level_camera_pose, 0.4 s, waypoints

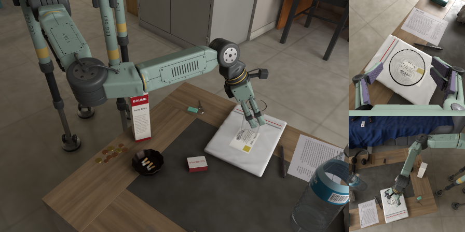R 265 591 680, 52 85 -2, -3 0 -100, 109. Camera 719, 1 67 74, 100 -1 0
R566648420552585498497500400109

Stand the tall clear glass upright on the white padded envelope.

R559629420552586499497500400120
